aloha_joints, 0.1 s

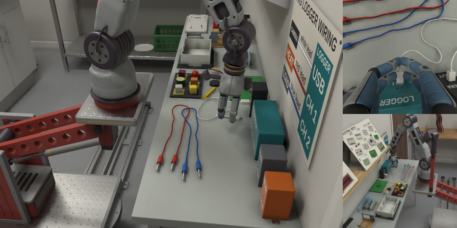R joints 18 20 127 -1 35 -97, 679 -129 78, -5 0 -100, 17 99 -1, 0, tips 18 -3 146, 18 6 148, -18 13 146, -18 -14 145. Torso joints 382. Base. Camera 624 -989 644, -11 83 -55, 99 12 -2
[0.313, 0.357, 2.221, -0.024, 0.615, -1.691, 0.00, 0.018, -0.003, 0.146, 0.018, 0.006, 0.148, -0.018, 0.013, 0.146, -0.018, -0.014, 0.145, 0.382, 0.000, 0.000, 0.000]

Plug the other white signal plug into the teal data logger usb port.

[0.235, 0.398, 2.215, -0.024, 0.586, -1.778, 0.00, 0.018, 0.027, 0.125, 0.018, -0.039, 0.112, -0.018, -0.027, 0.117, -0.018, 0.028, 0.117, 0.382, 0.000, 0.000, 0.000]
